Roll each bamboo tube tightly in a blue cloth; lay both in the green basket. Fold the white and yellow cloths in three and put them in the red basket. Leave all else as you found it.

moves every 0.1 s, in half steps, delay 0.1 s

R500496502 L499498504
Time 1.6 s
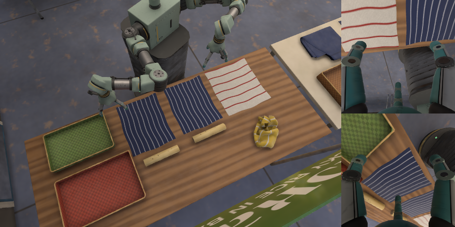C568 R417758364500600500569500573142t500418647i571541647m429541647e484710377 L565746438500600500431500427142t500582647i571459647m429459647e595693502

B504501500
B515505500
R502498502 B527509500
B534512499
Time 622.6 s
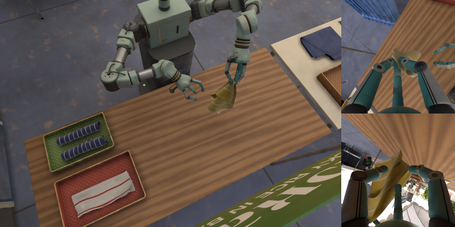C568 R538747378576556468539500592053t500465647i530517647m470517646e425714380 L571693364494577436400500510000t500509648i504494649m494495648e596670466

R496502501 L501498504500534500500
R496502501500496500500 L501498504500532500500
R496502501 L501498504500528500500
L499498504500524502500
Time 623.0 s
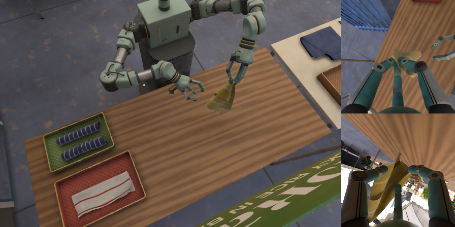C568 R538748377577556469537500593053t500465647i530517647m470517646e424715380 L572693365481577439405500531000t500509648i504494649m494495648e598673465

R498500502500498500500 L499496504500520502500
hold
hold
L499498504
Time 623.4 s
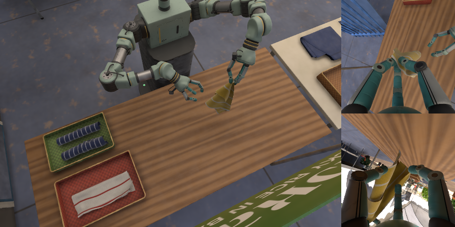C568 R537748377577556470536500593053t500465647i530517647m470517646e423716381 L572693365473576441409500542000t500509648i504494649m494495648e599675464

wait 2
R500498502
hold
R498498500 L501498504
hold
L501498506
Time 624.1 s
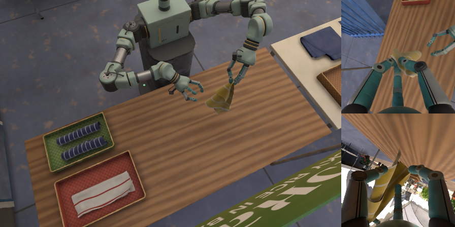C568 R537748377577556470536500593053t500465647i530517647m470517646e423716381 L572693365472576442409500542000t500509648i504494649m494495648e599675464

hold
hold
hold
hold
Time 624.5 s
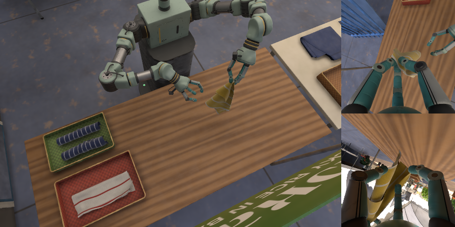C568 R537748377577556470536500593053t500465647i530517647m470517646e423716381 L572693365472576442409500542000t500509648i504494649m494495648e599675464

hold
hold
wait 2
R503496505 L496498499
R509494508 L491498494
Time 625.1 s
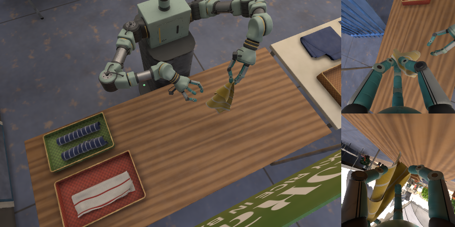C568 R537748377577556470536500593053t500465647i530517647m470517646e423716381 L572693365472576442409500542000t500509648i504494649m494495648e599675464

R514492513500502498500 L484498489
R518490514 L481498484
R521488516498504498500 L475498481500500498500
R523488519 L474498479
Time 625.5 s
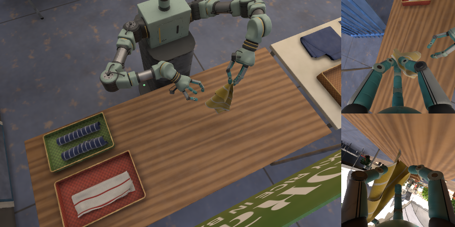C568 R539748378577556470536500593053t500465647i530517647m470517646e425715380 L570693364472576442409500542000t500509648i504494649m494495648e598675462

R525488519 L474496479
R525488521500502498500 L474496479
R525486519500504498500 L474496479
R523486519 L472498478
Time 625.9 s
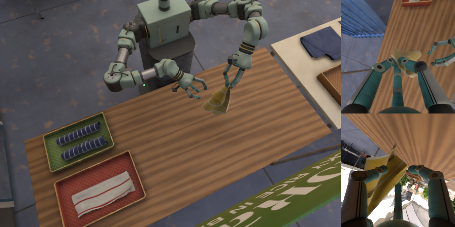C568 R543746380577555469537500593053t500465647i530517647m470517646e430714379 L566693360473577442409500542000t500509648i504494649m494495648e593675458

R523488519498504500500 L473498481
R519488516 L477498483
R518490514 L480498486
R512492510500502500500 L486498489
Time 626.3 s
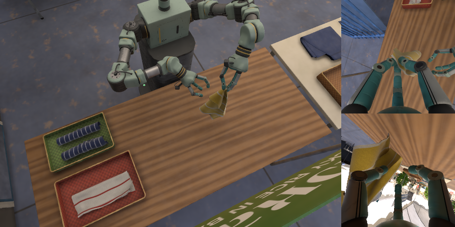C568 R546745382577555467539500592053t500465647i530517647m470517646e435713379 L563693357473577442409500542000t500509648i504494649m494495648e589675455

R509494508 L491498494
hold
hold
hold
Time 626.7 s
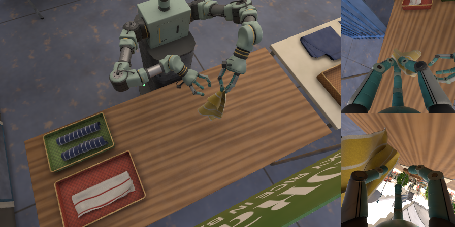C568 R548744384577555466540500592053t500465647i530517647m470517646e437712379 L560693354473577442409500542000t500509648i504494649m494495648e587675453

hold
hold
hold
hold
